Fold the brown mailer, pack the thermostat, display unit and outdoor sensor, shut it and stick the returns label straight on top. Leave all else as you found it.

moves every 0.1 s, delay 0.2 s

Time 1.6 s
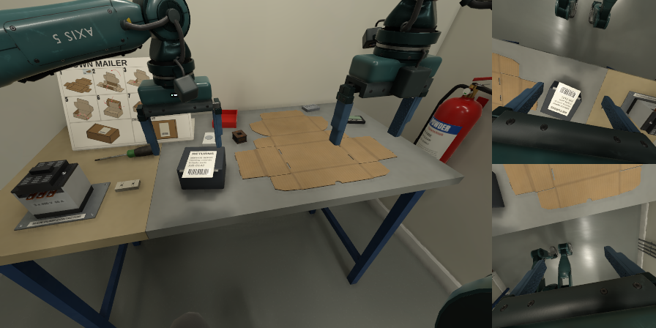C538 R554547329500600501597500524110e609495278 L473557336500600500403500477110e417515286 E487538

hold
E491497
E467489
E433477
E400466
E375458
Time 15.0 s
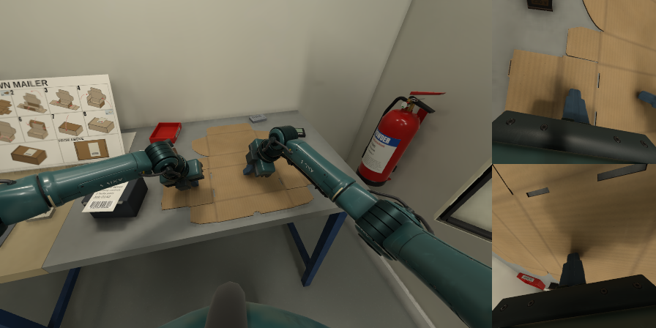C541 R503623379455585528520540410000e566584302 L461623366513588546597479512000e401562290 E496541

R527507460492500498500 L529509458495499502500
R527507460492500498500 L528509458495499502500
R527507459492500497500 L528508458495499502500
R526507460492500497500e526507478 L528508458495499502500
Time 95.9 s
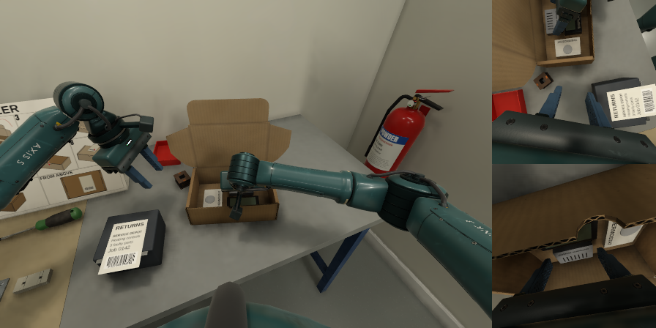C541 R498616358496583556400500493085e573571307 L443589341532594509479516404045e391568278 E496541

R520453483490496507500 L477458517491489476500e496481505
R531457496484493511500 L498466524492491481500e506481514
R539461506479490515500 L521476530495494487500e519487524
R545463513477487518500 L538485533497496492500e527490528
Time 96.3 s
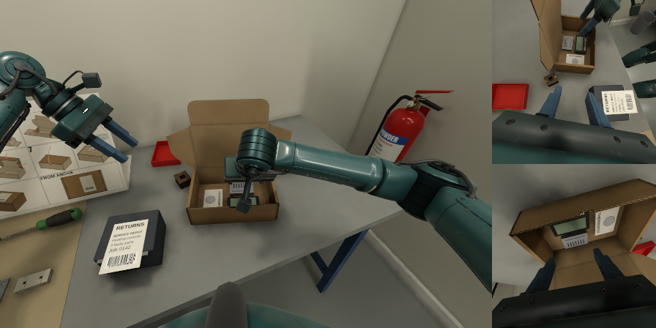C541 R503597348490586550401494491067e581565307 L432572347561579504498507400045e389562278 E496541

R546466515479484519500 L543490532498497495500e530491527
R545477520485479517500 L545495529499498496500e532493526
R543490524493474514500 L544500526499498497500
R541501527499470513500 L540509519
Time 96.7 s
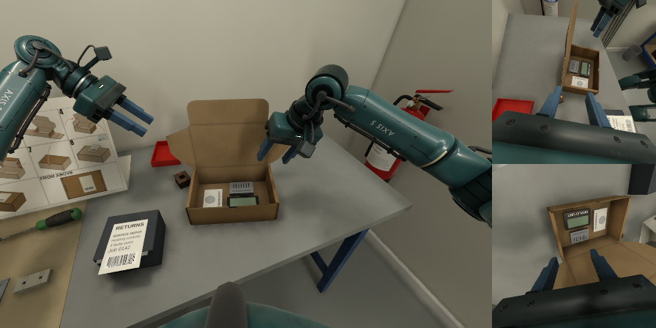C541 R520582352463591518408467479060e598559301 L445564360572569504505501400045e398557289 E496541

R539505528503469512500 L534516511500499499500
R536507529508471511500 L529522505
R534507530511475511500 L527523502
R525507529518485510500 L522520501
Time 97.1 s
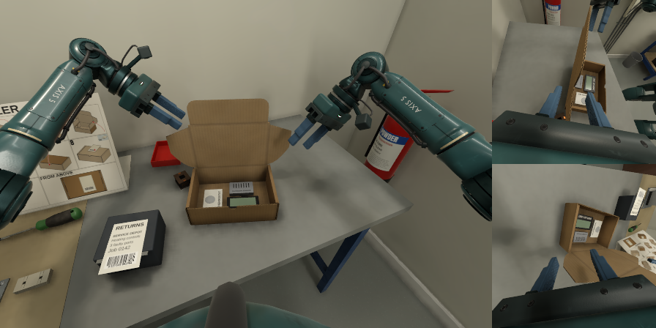C541 R538580363443582493432449448060e599558301 L462567368574567504507499400045e409557296 E496541

R515506528526497510500 L516515501500500500460
R507505525530507510500 L509508500500500500460
R502504523530512510500 L504503500500500500460
R499503521529514510500
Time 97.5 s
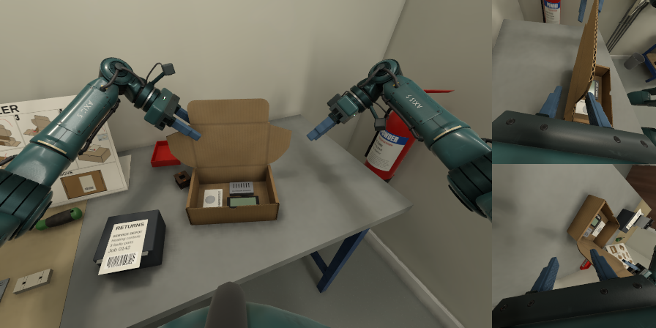C541 R549583375432574499454457423060e596558302 L471575369574567505507499400041e413562297 E496541

R498503520529515510500
R492503517528514509500
R485502513527513509500
R480500504519509507500
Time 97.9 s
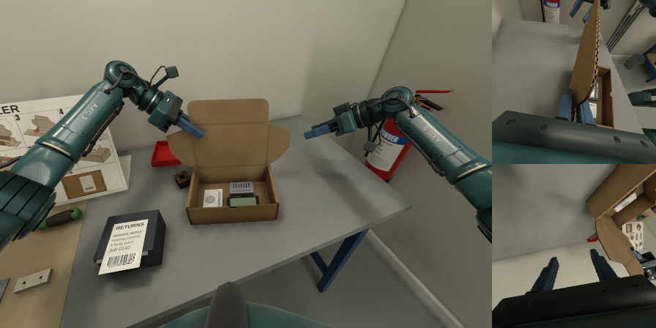C541 R549584384427555540444484419060e607570290 L472576369574567505507499400005e414562297 E496541

R478500495
R484499494
R493500497
hold
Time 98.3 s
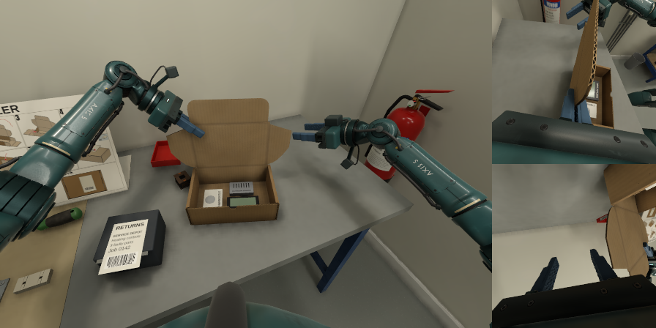C541 R541585386429534562434500425060e608579283 L472576369574567505507499400002e414562297 E496541

R500500500
hold
R497500495
R492500488
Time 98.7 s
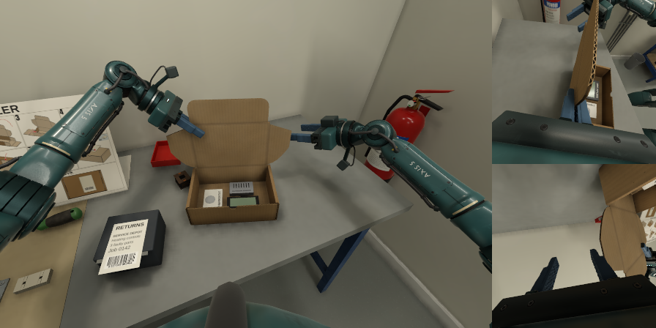C541 R539585385429535561434499425060e608579283 L472576369574567505507499400002e414562297 E496541

R487500481499500500500
R483499476499498500500
R476498474499494500500
R473498475500491501500
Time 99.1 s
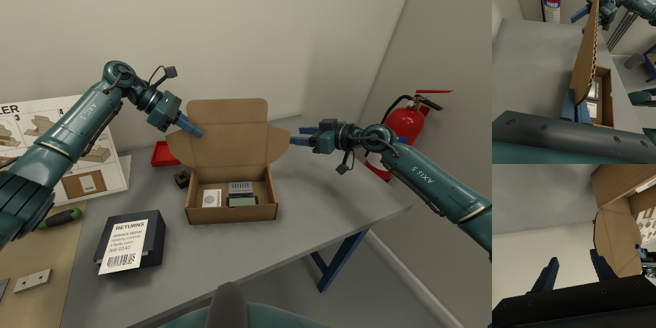C541 R537585380430535562434499425059e610579281 L471576369574567505507499400002e413562297 E496541

R471497480500485501500
R469497485499477501490
R467496491500472501500
R466495495500470501477 L501500501
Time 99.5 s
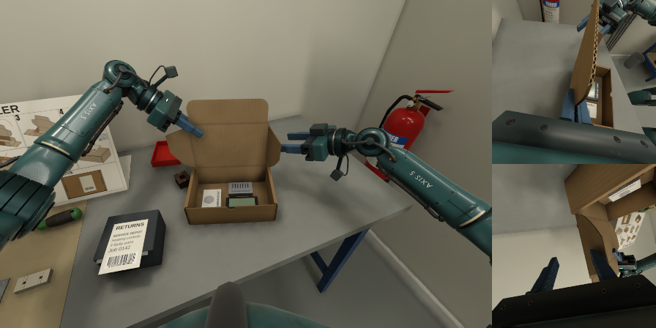C541 R526584370420536548448499415060e610579280 L472576369574567504506499400002e414562297 E496541

R465495497500470501500
R465494499500472501460
R473496504500479501460
R483498508500486501460
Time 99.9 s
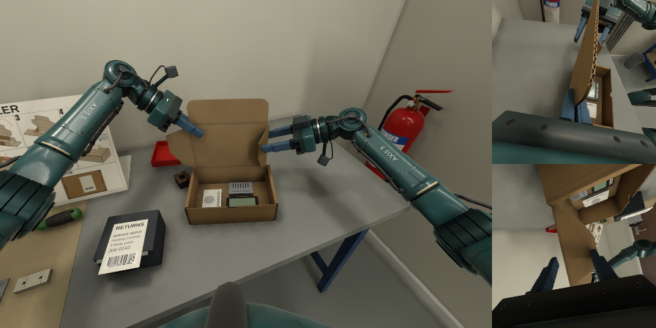C541 R512582368407535511488498401057e596579293 L472576369574567505507499400002e414562297 E496541

R492500507500493500460
R497500503500498500465
hold
hold
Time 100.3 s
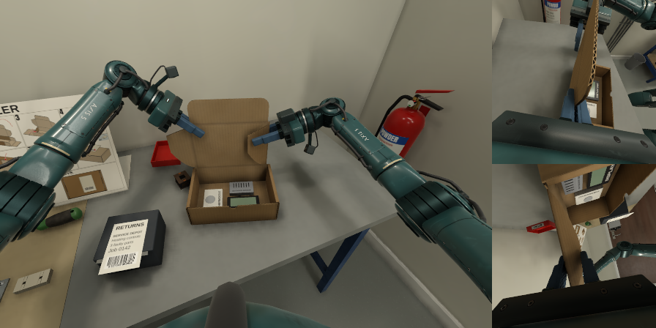C541 R506581370406534493506498400021e581574303 L472576369574567505508499400002e414562297 E496541

R500500500500500500500
R500500501
hold
hold
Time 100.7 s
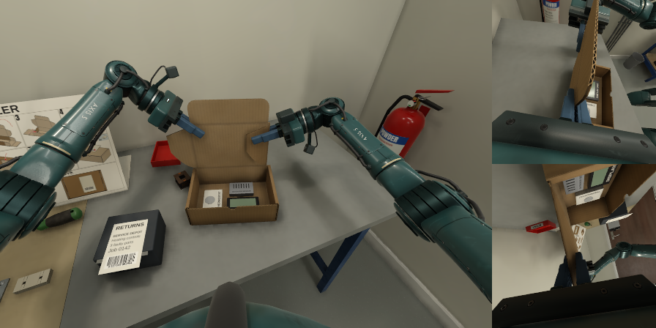C541 R506582370406534493507499400009e581573303 L472576369574567504507499400002e414562297 E496541

L500499500501500500528
hold
hold
L499501500
hold
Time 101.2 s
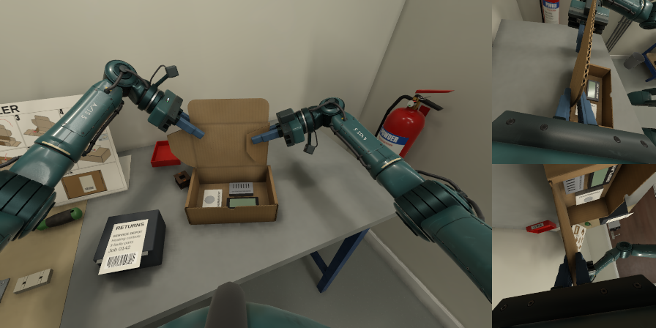C541 R506582371406534493507498400008e581573304 L472576369574567504506499400018e414562297 E496541

hold
L499495500501499500505
L498484501503499502500
L496470502506499503512
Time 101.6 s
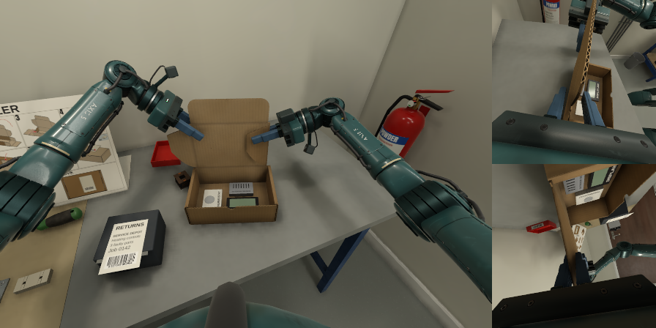C541 R506582371406534493507498400008e581573304 L472576369574567505507499400030e414562297 E496541

L495457502510498505500
L498449504514497507511
L509448507520496511500
L518454512525496513507
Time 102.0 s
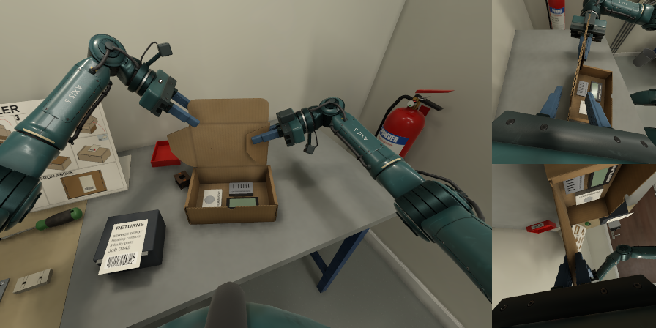C541 R506582371406534493507498400008e581573303 L470565369571569512509508401044e411557297 E496541

L522462517527496514500
L521473521527495514500
L520485526528495514500e512495506
L517499526525495512500
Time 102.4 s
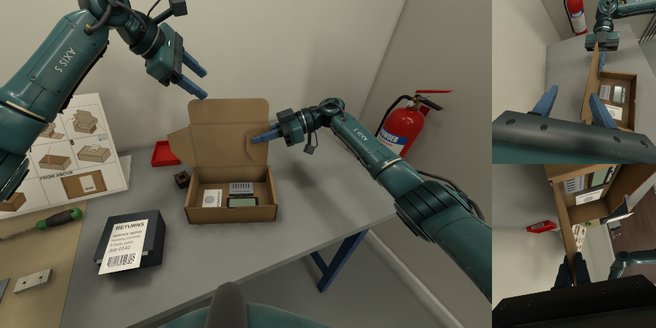C541 R506582371406534493506498400008e581574304 L477544375554572544509547412060e411547299 E496541

L514516519519497509500
L509525505512498506500
L504524487506499503500
L502518474501499501500
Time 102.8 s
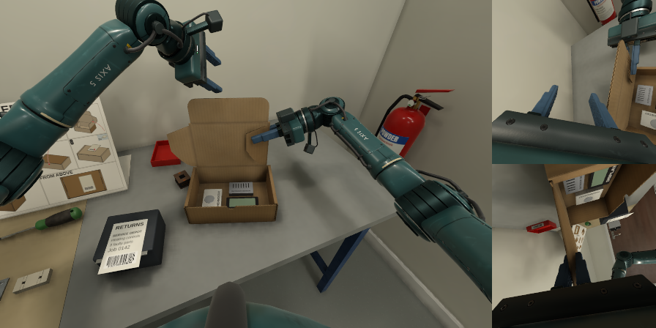C541 R506581371406534493506498400008e581573304 L484545384540561568504573432060e415547301 E496541

L502519467494500500500
L502524468488500499500
L502528474481500499500
L501531480474500499497
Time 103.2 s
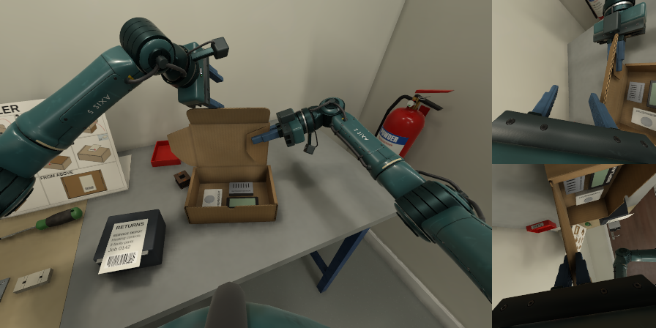C541 R506581371406534493507499400008e581574304 L485551376538561569503574433059e410552298 E496541

L501534486470500498500
L501539491468500498485
L501541495468501499500
L501538498471501499491
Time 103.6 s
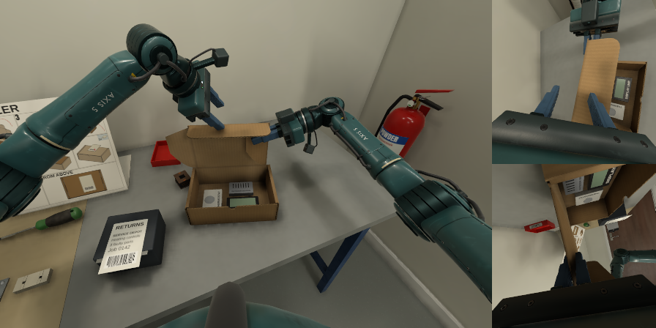C541 R505581370406534492509500400008e581573304 L485564367540581543506545411048e412553299 E496541

L500532499479500499500
L500524500487500500500
L499521501493500501500
hold
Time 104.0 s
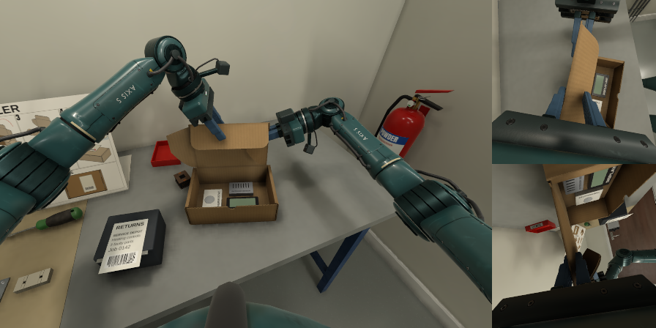C541 R506581370406534492508499400008e581573304 L486574367542589515505515401033e421553302 E496541

hold
L499513501
L499508501500500501522
L499497500502501501500
L496480499504501500490
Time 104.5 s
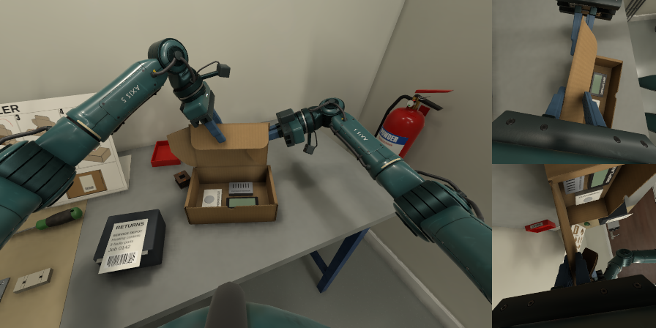C541 R506581370406533493508499400008e581574304 L486576367542590510505509401034e423553303 E496541

L489459497507501500460
L477455497507500500460
L461467498504500500464
L450484501502499498500e472501488
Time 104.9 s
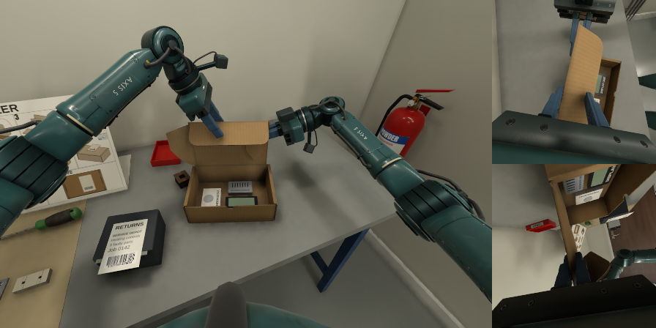C541 R505581370406534493507499400008e581573304 L484568366542590514504514401036e420549302 E496541

L446495503502494493500e466510483
L452502505503489487500e464520478
L463507506504484481500e465529473
L473510507505481477500e468533470
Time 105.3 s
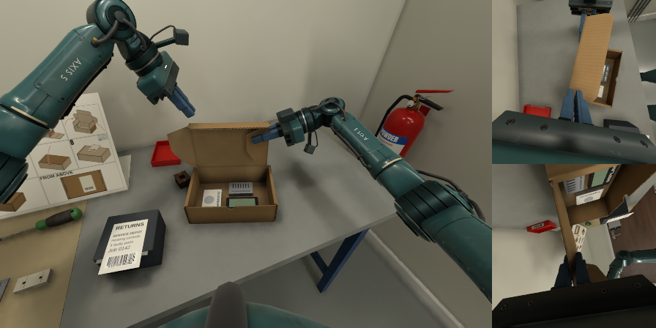C541 R506582371406534493506498400008e581573303 L465560366545587521508519402000e408549297 E496541

R500500500 L478511508505480476500
L480511508505480476500
L481511508505480476500
L482515507506480476500
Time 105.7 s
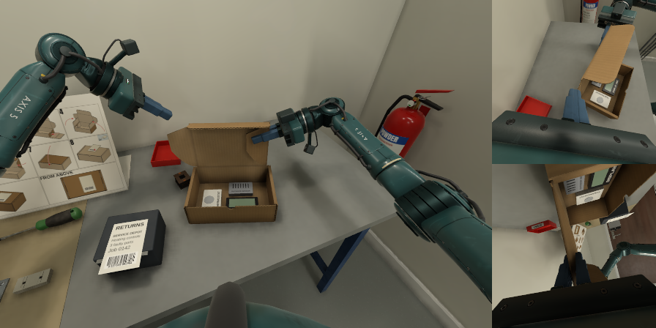C541 R506581371406534493506498400008e581573303 L452563369561569540539518410000e395561285 E496541

L484523508506481477500
L490533506504484481500
L502543503502491489500
L514541495501497496500
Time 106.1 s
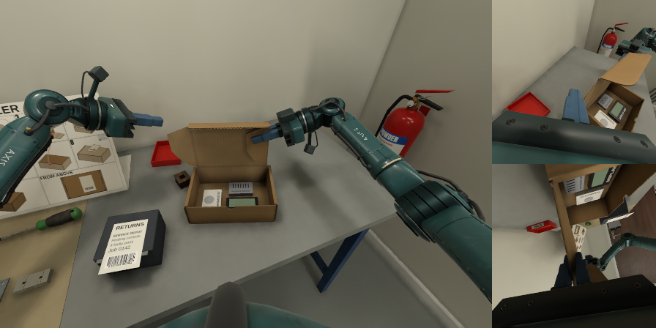C541 R506581371406534493506498400008e581573304 L444570372566542563567506426000e389575271 E496541

L522527484501500499500
L525509475501502500500
L527501472500506500500
L531498475499510500500
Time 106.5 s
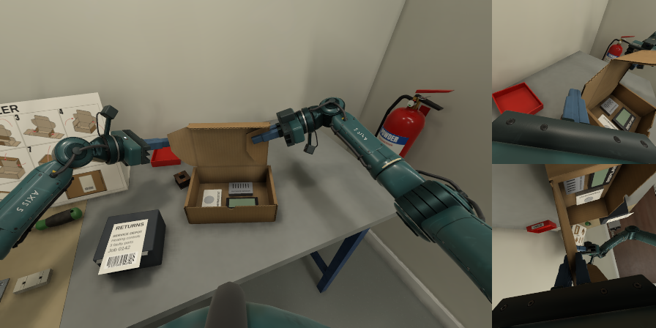C541 R506581371406534493507498400008e581573303 L447584371564534569573500432000e390585263 E496541

L534495481499517500500
L533493488500521500500
L525492496500520500500
R499501499503501500500 L515495497500515501500
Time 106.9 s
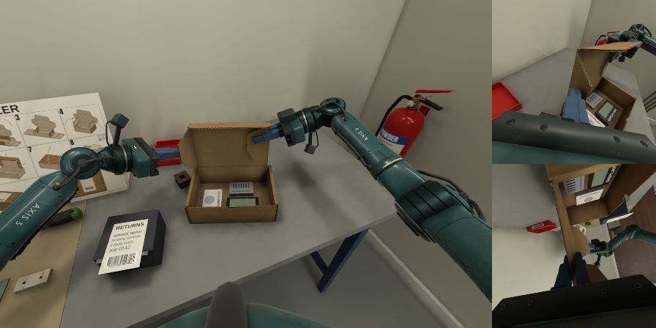C541 R506581371406534493507498400008e581573304 L460585360573534560563500423000e390586261 E496541

R500501493510501500500 L507501492498510504500
R500501486517501500500 L503508486497508507500
R500503480524501500500 L502512481497507509500
R500505478528500501500 L501517480496506508500
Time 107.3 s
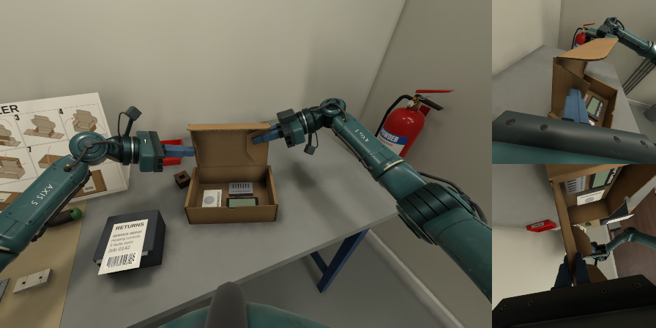C541 R506582369406534495507504400008e583575302 L467583358583537542544500410000e394584268 E496541

R501508477530500501500 L500520481496505508500
R501509477530500501500 L500522483496506508500
R500512479529499501500 L501523485497506509500
R500513482527499501500 L495520484497505507500
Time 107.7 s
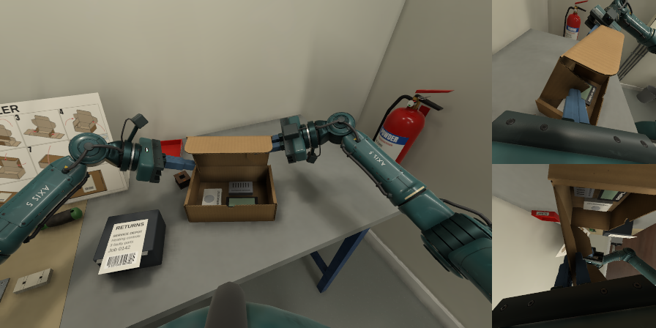C541 R506584361406532509505541409008e593584291 L467590350582548532536501407000e391583267 E496541

R500513485523499501500 L482513477498503504500
R500511488519499501500 L475503469
R500510491516500501500 L485489461e477491466
R500508494512500501500e497512486 L504481460
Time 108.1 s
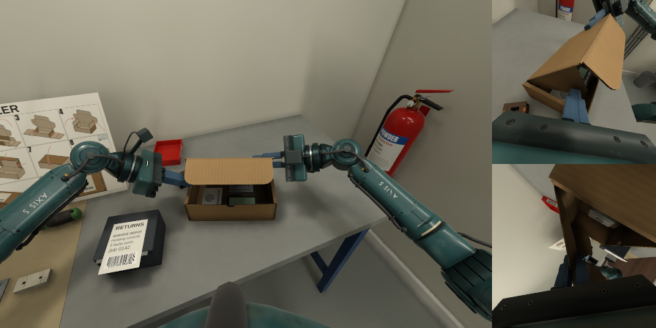C541 R506589353405526520505573431008e598591280 L464598342578557524529500404000e388582263 E496541

R500504497507500500500e497508492 L522482468
R500501499 L535489480
L546497491
L548501499
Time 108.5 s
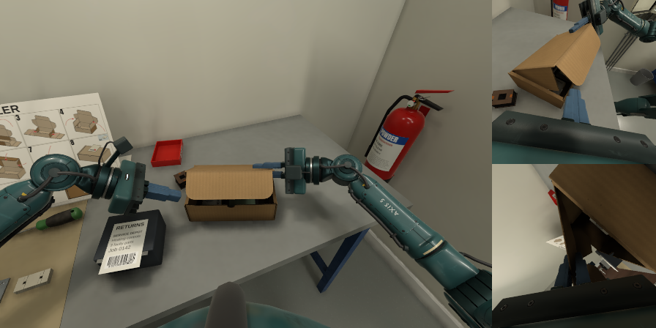C541 R506592350405521524505583445008e598596274 L464592327578558524529500404000e381578253 E496541

L541502502
L529501501
L514501500
hold
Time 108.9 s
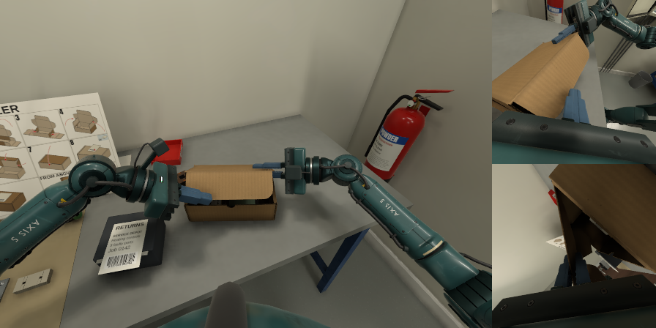C541 R506592350405521524505583445008e597596274 L483592325578558524529500404000e389584261 E496541

hold
L498506509500497500500
L497513517500493500500
R500500500 L497516518500489500500
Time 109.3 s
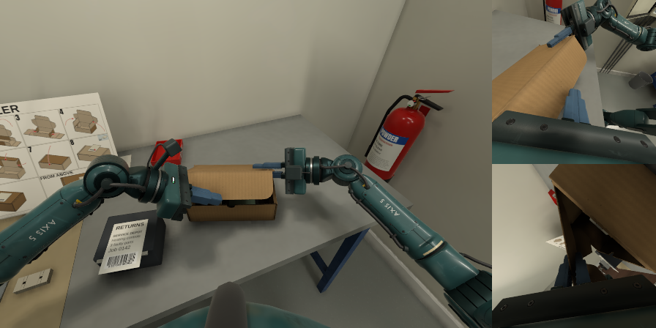C541 R506592350405521524505583445008e598596274 L486592325578558524529500404000e391585264 E496541

R500501499502500501500 L498514515500488500500
R500503498505500501500 L499512513500492500500
R500505496508500500500 L499511512
R500508496511499500500 L499509508
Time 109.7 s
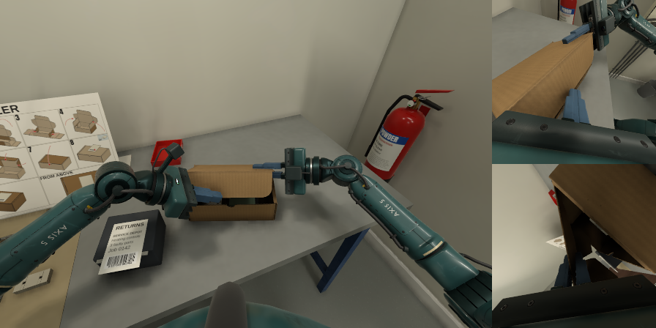C541 R506593350405521525505584446008e597596274 L485597332575557534542500409000e393587263 E496541

R500509495512499500500 L500507503501499500500
R499509494511498501500 L500506499
R499509495510499501500 L500502495
R500506496506499500500 L500490489
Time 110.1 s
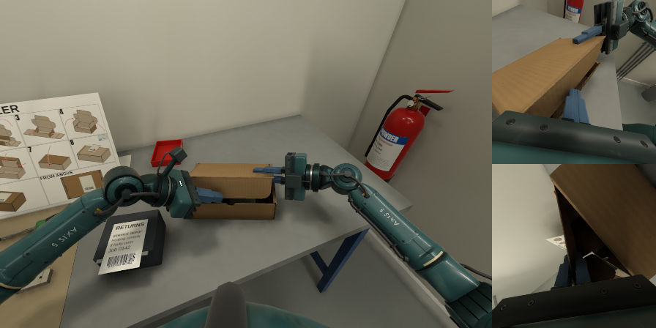C541 R507595349406518528504591458008e597599270 L485602335573558536544500410000e394589262 E496541

L500478485500501500500
L500468491498506503500
R500501500 L500465503497511507500
L501469517497514510500
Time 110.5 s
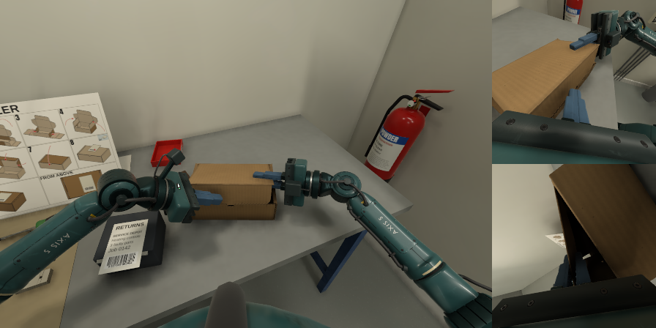C541 R507597348405515529504594466008e596601267 L485598331573557537544500410000e392588261 E496541

L503479526496515511500
L504496532496513510500
L505511532497510509500
L504520520499505506500
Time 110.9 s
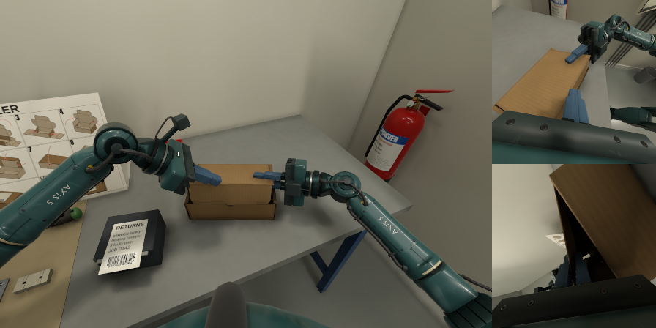C541 R507597348405515529505594466008e596601267 L485587334571566523530501405000e397579277 E496541

R500500500501500500514 L503520507
L501514500
hold
hold
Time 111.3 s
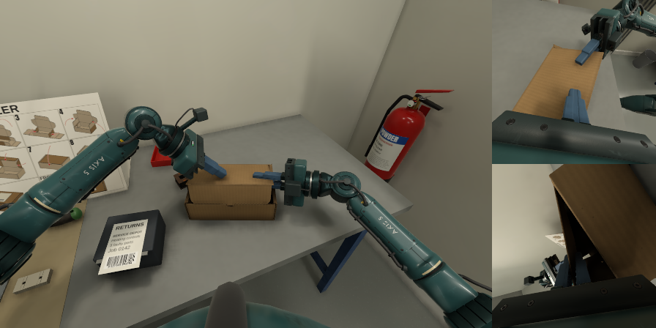C541 R506598348405515529505594466008e596601267 L487592345566574512518500402000e404577285 E496541

R501499499
R509498497
R521496494 L500502500
R533494491
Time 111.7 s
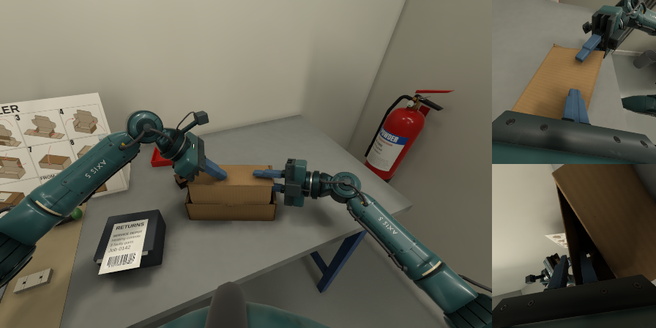C541 R507598348405515529505594466022e596601267 L487593345566574512518500402000e404577284 E496541

R540490489500499500500 L500503499
R542479488 L500508497
R538469488 L500514495
R528469491 L500519493
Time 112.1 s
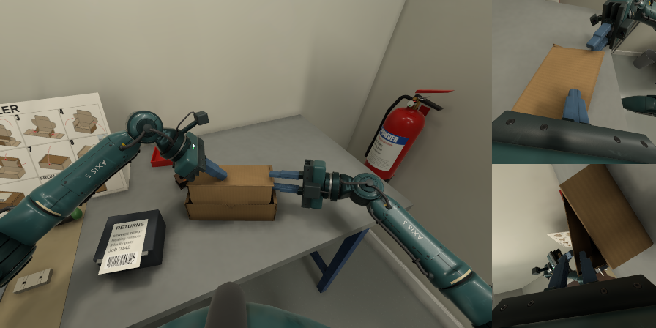C541 R519595344405515529505594466022e604598261 L488593345566574512518500402000e404577284 E496541

R519476494 L500521493
R509488498 L500521494
R503496499 L500519496
L500515497
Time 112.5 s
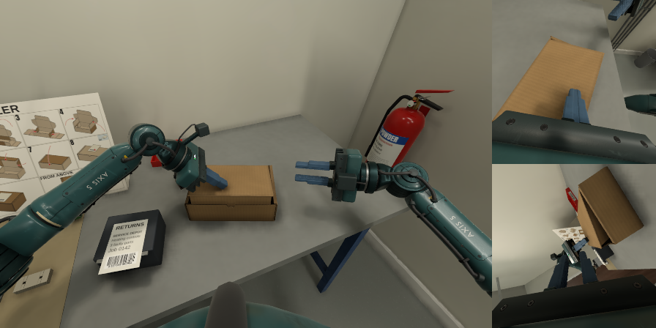C541 R532583340405515528505594466022e613592257 L488600342566574513519500402000e403580281 E496541

L500510498
hold
hold
L500504499499501501500
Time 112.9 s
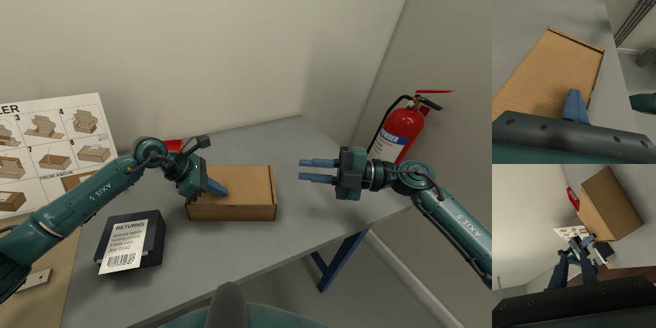C541 R533582340405515528505594466022e613591257 L488605341566574513519500402000e403583279 E496541

hold
R500500501
R500500502
hold
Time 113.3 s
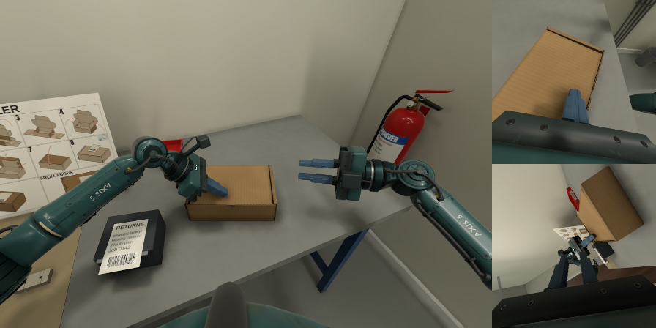C541 R532582340405515528505594466022e613591257 L488605341566574513518501402000e403583279 E496541

hold
hold
R500498508501500498538 L496493499499500501540
R501496517501499496500 L490481498497498500500
R502494527502498494500 L479473497491492495500
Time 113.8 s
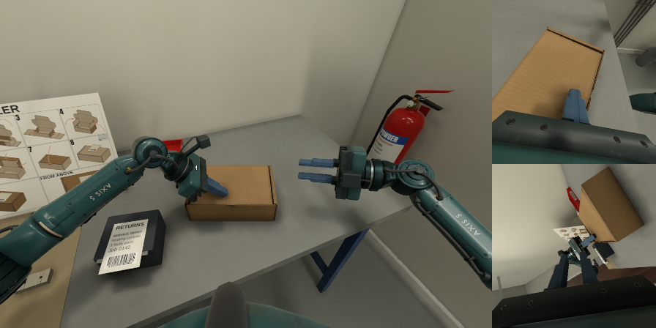C541 R532582340405515528505594466022e613591257 L488605341566574513518501402000e403583279 E496541

R502493532502497493500 L470475494483485490500
R502492535502497492500 L464483492477480487500
R502492536502497491500 L463490490474478486500
R502492536503497491500 L463494490473478486500
